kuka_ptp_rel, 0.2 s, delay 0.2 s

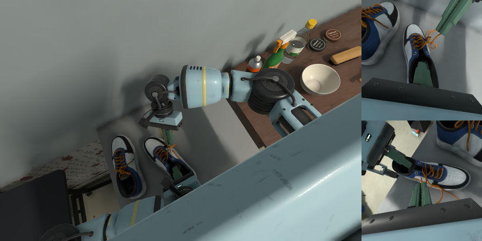R joints 105 17 -87 69 -60 92 -73, 484 -31 133, -51 33 -79, 76 61 -24, 3. L joints 103 16 -105 133 -150 100 112, 389 13 100, 68 -11 -73, -14 -99 2, 0. Torso joints 440. Base. Camera 307 -37 744, 33 -11 -94, -59 -80 -11

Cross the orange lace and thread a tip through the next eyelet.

R: PTP_REL {A1 -1.42, A2 -0.05, A3 0.77, A4 -1.22, A5 1.28, A6 0.07, A7 -1.84}
R: GRIP(6.0)
L: PTP_REL {A1 0.05, A2 0.09, A3 -0.03, A4 0.05, A5 0.01, A6 -0.06, A7 0.00}
L: GRIP(0.4)
